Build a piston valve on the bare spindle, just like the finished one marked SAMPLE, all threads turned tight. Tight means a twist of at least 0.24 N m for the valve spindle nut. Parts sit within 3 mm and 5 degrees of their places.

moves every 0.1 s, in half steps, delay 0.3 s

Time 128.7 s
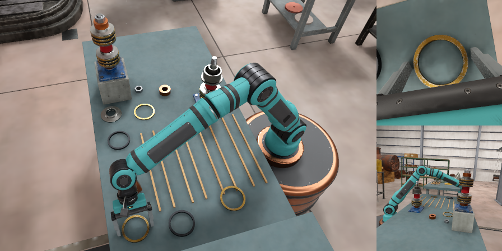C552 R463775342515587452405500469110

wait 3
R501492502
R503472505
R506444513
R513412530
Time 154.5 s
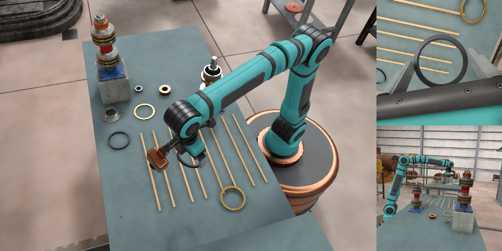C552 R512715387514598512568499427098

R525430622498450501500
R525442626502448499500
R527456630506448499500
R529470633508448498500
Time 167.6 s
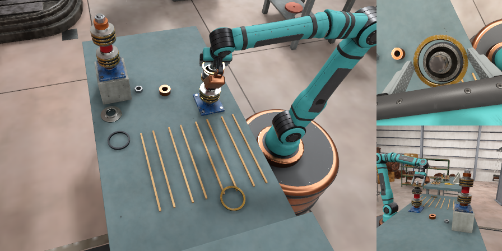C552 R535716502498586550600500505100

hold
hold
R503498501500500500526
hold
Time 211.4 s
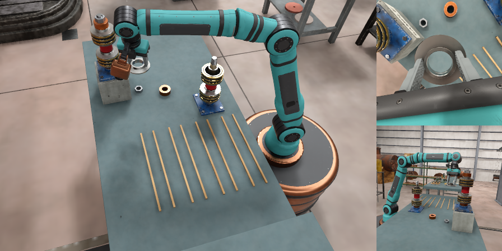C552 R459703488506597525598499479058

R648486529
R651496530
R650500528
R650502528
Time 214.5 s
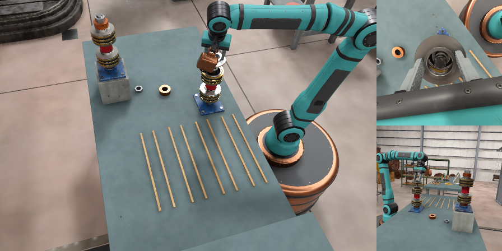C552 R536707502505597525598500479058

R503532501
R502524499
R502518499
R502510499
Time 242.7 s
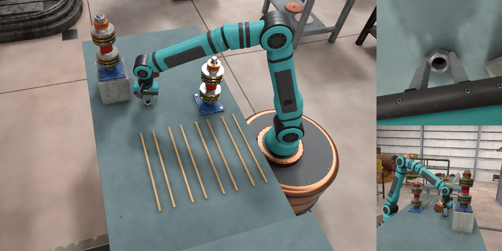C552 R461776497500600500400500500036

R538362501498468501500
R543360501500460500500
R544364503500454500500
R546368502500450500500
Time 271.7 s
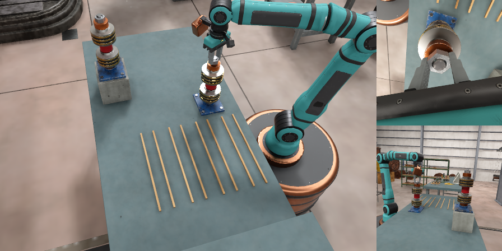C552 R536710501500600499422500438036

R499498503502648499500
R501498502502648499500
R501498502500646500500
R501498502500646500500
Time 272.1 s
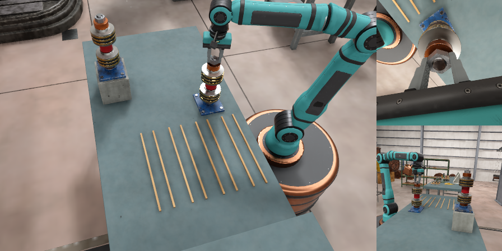C552 R535710500500600500401500513036

R501498502500646500500
R501498502500634500500
R501498502500592500500
R503498501500550500500
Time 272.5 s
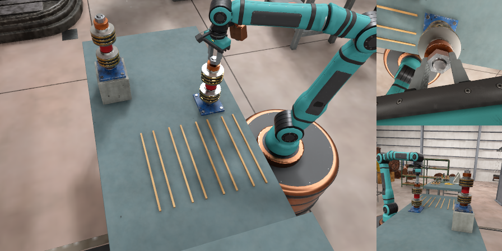C552 R535710501500600500441500581036

hold
hold
hold
R503498501500500500513
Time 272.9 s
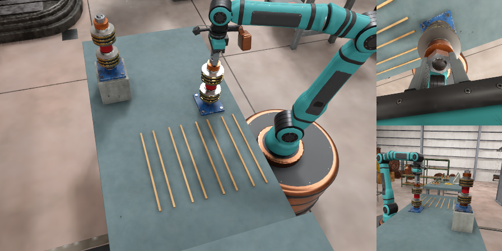C552 R535710501500600500487500599036

hold
hold
hold
R502498499500498500500
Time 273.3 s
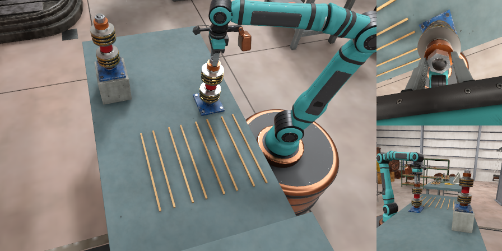C552 R535710501500600500488500599049

R502498499500468500500
R502498499500424500500
R501498502500386500500
R501498502500364500500
R503498501500358500500
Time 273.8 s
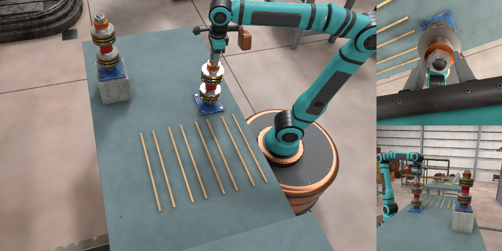C552 R535710501500600500481500598049

R502498499500354500500
R502498499500354500500
R502498499501354502500
R503498501501354502500
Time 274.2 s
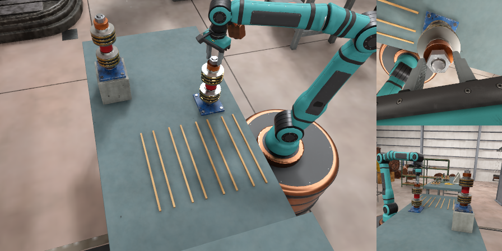C552 R535710501500600500420500561049

R504498500501354502500
R503496501500356500500
R502498499500356500500
R502498499500356500500
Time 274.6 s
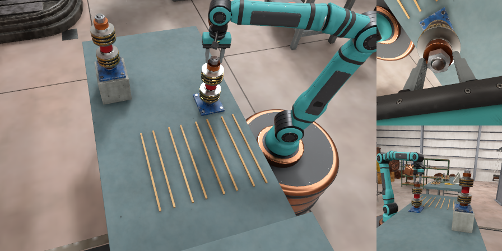C552 R535710501500600500401500484049

R502498499498354501500
R503498501498354501500
R503498501498354501500
R503498501500354500500
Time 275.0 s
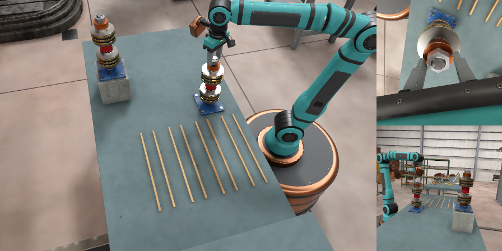C552 R535710501501600500443500418049

R503498501500354500500
R503498501500354500500
R503498501498356501500
R503498501498356501500
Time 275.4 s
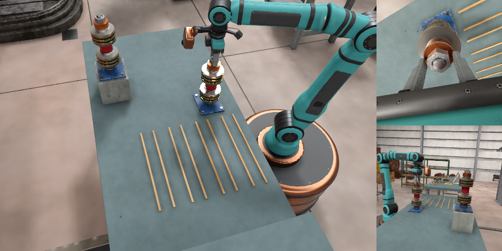C552 R535710501501600500520500402049

R502498499498354501500
R502498499500354500500
R502498499500354500500
R503498501500354500500
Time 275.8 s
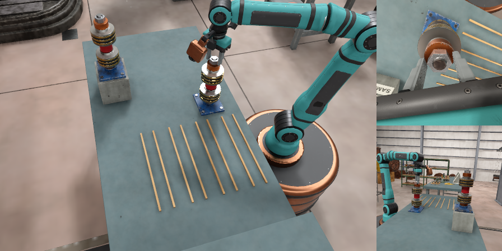C552 R535710501500600500584500446049

R501498502500356500500
R501498502500386500500
hold
R502498499500470500500
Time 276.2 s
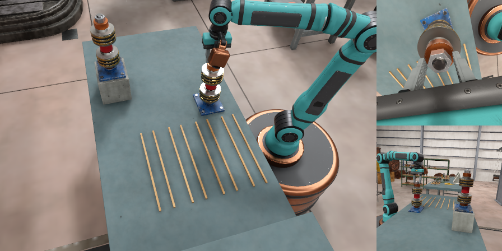C552 R535710501500600500597500524049

hold
hold
hold
R503498501500500500471
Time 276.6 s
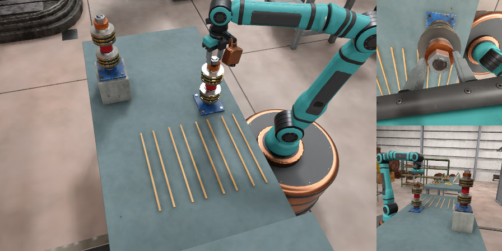C552 R535710501500600500580500560049

hold
hold
hold
R502498499500514500500
R502498499500554500500
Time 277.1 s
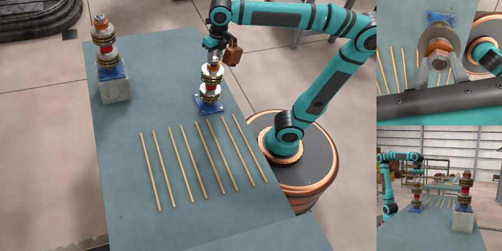C552 R535710501500600500580500560036

R502498499500596500500
R502498499500626500500
R502498499500640500500
R500498500500644500500
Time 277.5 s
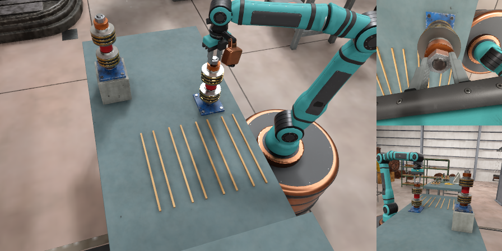C552 R535710501500600500584500554036

R500498500500646500500
R500498500500646500500
R500498500500646500500
R500498500500646500500
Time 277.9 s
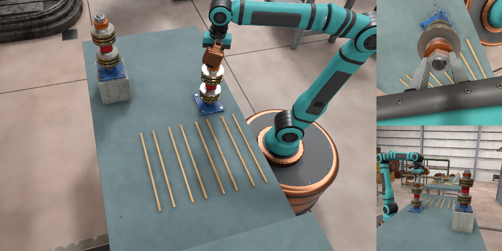C552 R536710501500600500599500484036

R500498500500646500500
R500498500500646500500
R500498500500646500500
R500498500501646502500
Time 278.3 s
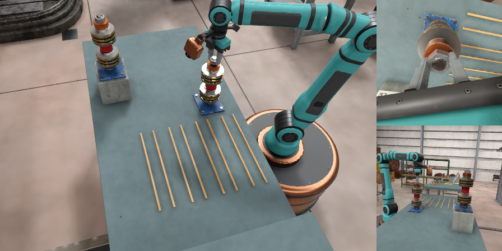C552 R536711501500600500557500418036

R500498500501646502500
R498498501500644500500
R498498501500644500500
R498498501500646500500
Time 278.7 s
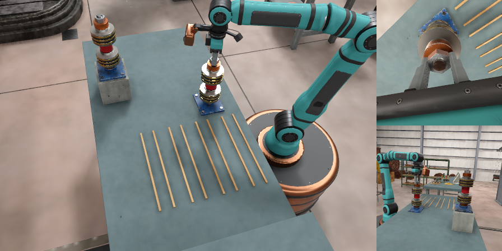C552 R536711501500600500480500402036

R498498501502646499500
R499498503502646499500
R501498502502646499500
R501498502502646499500
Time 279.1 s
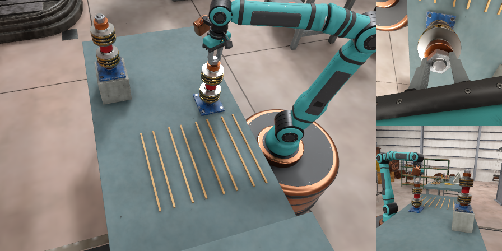C552 R536711501500600499416500446036

R501498502502646499500
R501498502500646500500
R501498502500646500500
R501498502500646500500
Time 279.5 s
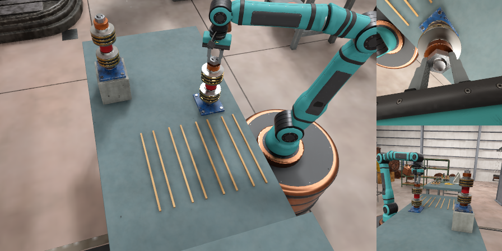C552 R535711501500600500403500524036

R501498502500632500500
R501498502500592500500
hold
hold
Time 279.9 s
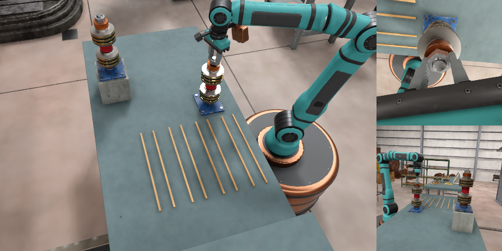C552 R535711501500600500450500587036

hold
hold
hold
hold
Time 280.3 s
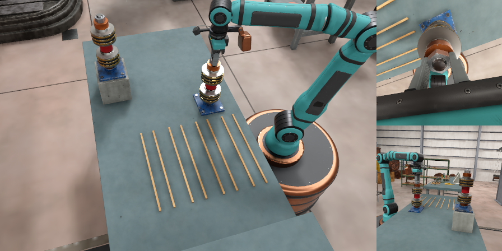C552 R535711501500600500488500599036

hold
hold
R503498501
R503498501500500500513
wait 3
R502498499500476500500
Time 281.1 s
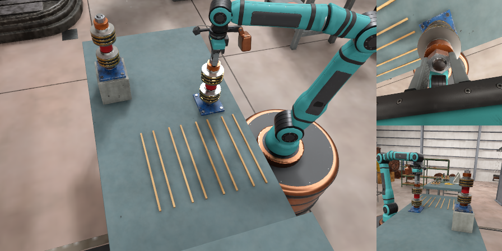C552 R535711501500600500488500599045

R502498499500432500500
R500498500500392500500
R500498500500368500500
R503498501500358500500
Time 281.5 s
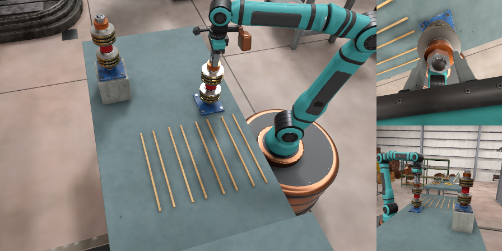C552 R535711501500600500483500599049

R503498501500356500500
R504496500500354500500
R502496499501354502500
R502498499501354502500
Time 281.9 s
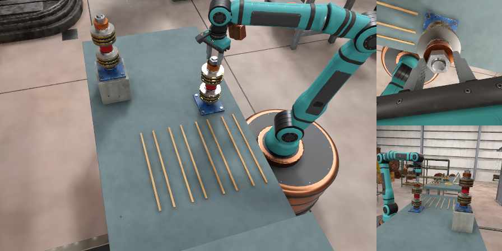C552 R535711501500600500423500564049

R502498499501354502500
R503498501500354500500
R503498501500356500500
R503498501500356500500
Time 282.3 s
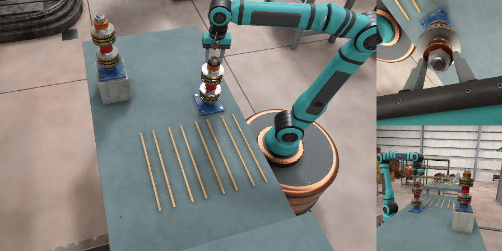C552 R535711501500600500401500489049

R502498499498356501500
R502498499498354501500
R503498501498354501500
R503498501500354500500
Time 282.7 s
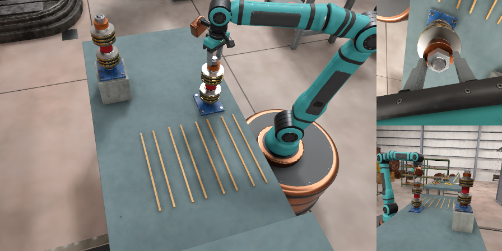C552 R535711501501600500439500421049

R503498501500354500500
R502498499500354500500
R503498501498354501500
R503498501498356501500
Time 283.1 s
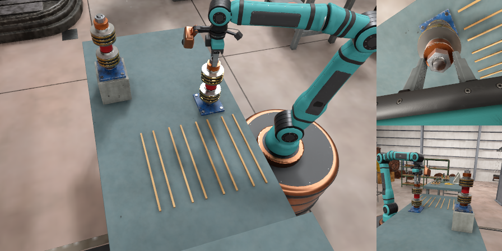C552 R535711501501600500515500401049

R503498501498356501500
R502498499500354500500
R502498499500354500500
R502498499500354500500
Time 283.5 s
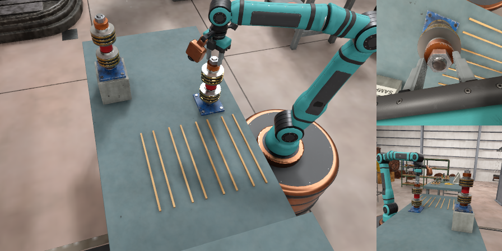C552 R535711501500600500582500443049

R503498501500354500500
R503498501500378500500
R503498501500422500500
hold
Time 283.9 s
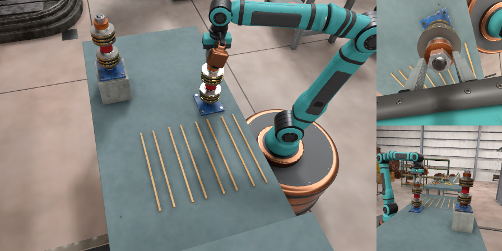C552 R535711501500600500598500519049

hold
hold
hold
R500498500500500500471
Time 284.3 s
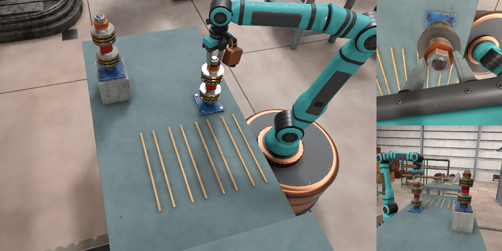C552 R536711501500600500580500559049

hold
hold
hold
R502498499500508500500
R502498499500544500500
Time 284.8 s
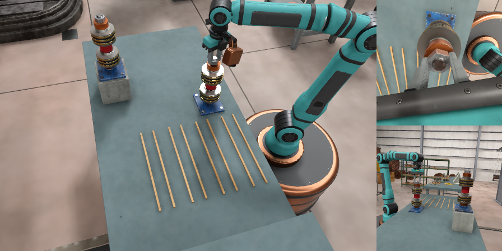C552 R535711501500600500580500560036

R502498499500588500500
R502498499500622500500
R502498499500640500500
R502498499500644500500
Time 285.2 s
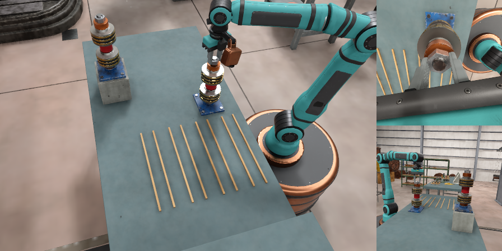C552 R535711501500600500586500550036

R502498499500646500500
R500498500500646500500
R500498500500646500500
R500498500500646500500
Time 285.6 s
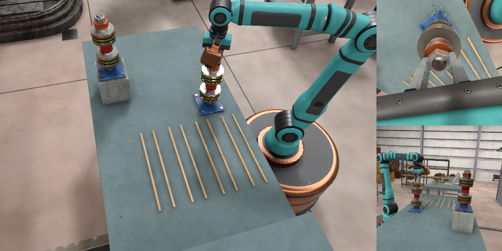C552 R536711501500600500598500478036

R500498500500646500500
R500498500500646500500
R500498500500646500500
R500498500500646500500
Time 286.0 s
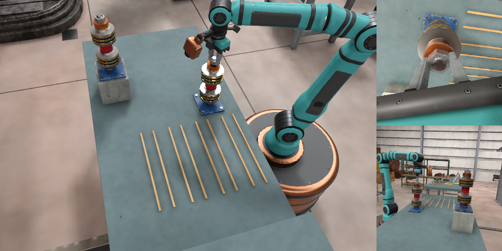C552 R536711501500600500552500415036

R500498500500646500500
R500498500501646502500
R500498500501648502500
R500498500500648500500
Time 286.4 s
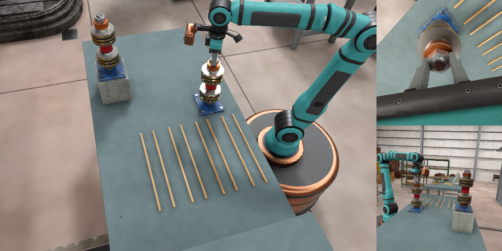C552 R536711501500600500475500403036

R500498500500646500500
R500498500500646500500
R500498500500646500500
R500498500502646499500
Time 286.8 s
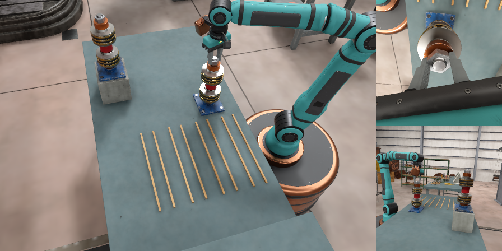C552 R536711501500600499413500452036

R500498500502646499500
R500498500502646499500
R500498500500646500500
R500498500500646500500
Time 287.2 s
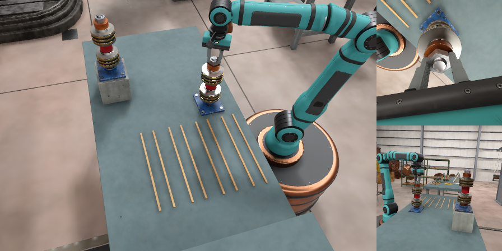C552 R535711501500600500404500529036

R500498500500640500500
R500498500500602500500
R500498500500558500500
R500498500500524500500
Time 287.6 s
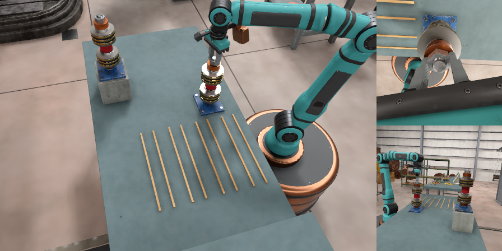C552 R535711501500600500455500589036

hold
hold
hold
hold
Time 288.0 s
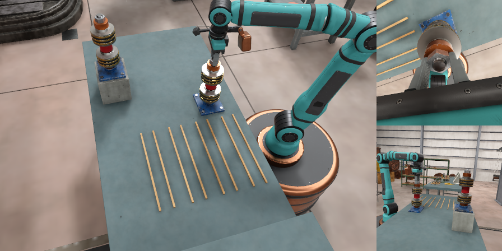C552 R535711501500600500488500599036

R503498501
hold
hold
hold
R502498499500500500514
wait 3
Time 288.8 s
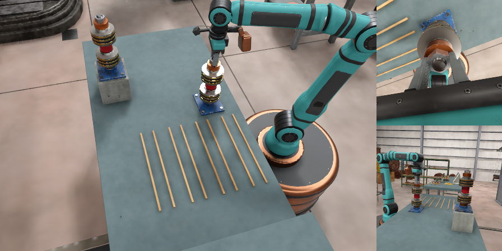C552 R535711501500600500488500599036

R503498501500484500500
R503498501500442500500
R501498502500402500500
R500498500500374500500
R502498499500362500500
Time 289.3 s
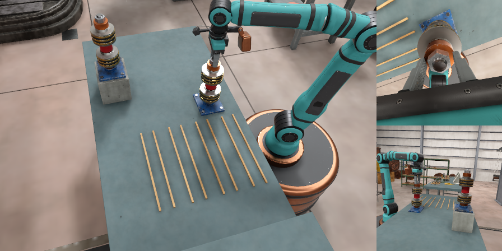C552 R535711501500600500487500599050

R502498499500360500500
R503498501501358502500
R503498501501358502500
R503498501501358502500
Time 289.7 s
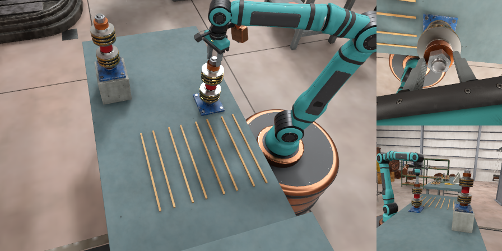C552 R535711501500600500434500575050

R503498501500358500500
R502498499500358500500
R502498499500358500500
R502498499498358501500
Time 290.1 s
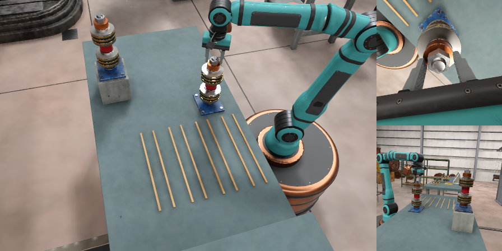C552 R535711501500600500400500506050

R503498501498358501500
R503498501498358501500
R503498501500358500500
R504496500501376502500
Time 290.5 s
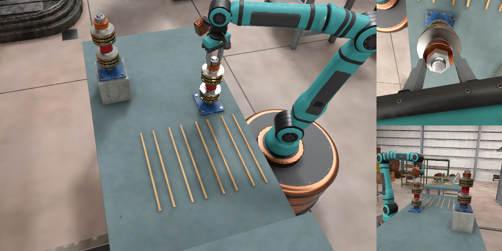C552 R535711501500600500425500434050

R503496501500416500500
R503498501498456501500
hold
hold
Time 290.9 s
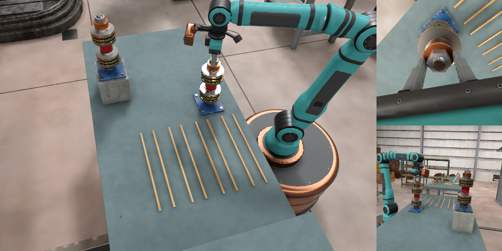C552 R535711501501600500493500400050

hold
hold
R502498499500500500471
hold
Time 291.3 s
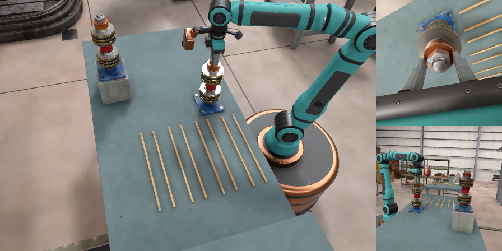C552 R535711501500600500512499401050

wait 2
R503498501500504500500
R503498501500534500500
R503498501500574500500
R503498501500610500500
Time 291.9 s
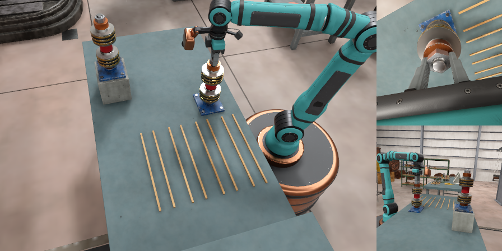C552 R535711501500600500512500401036

R503498501500626500500
R503498501500632500500
R503498501500634500500
R502498499500636500500
